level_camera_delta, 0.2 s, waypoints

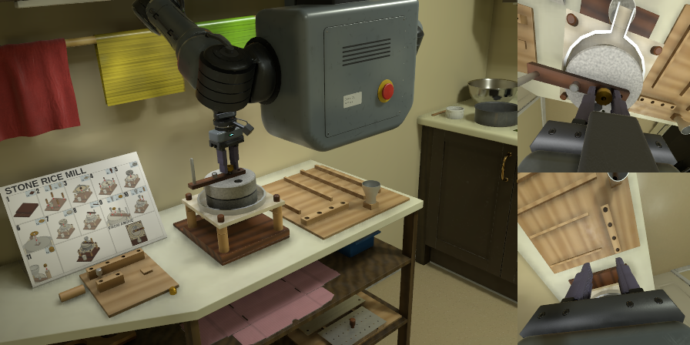R 139 503 1497, 0 100 0, 45 0 -89, 44. L -125 532 1381, 0 100 0, 75 0 66, 31. Base. Camera 776, -2 37 93, 100 6 0

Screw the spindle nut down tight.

R499500500 L499499500500486500506 B500500500
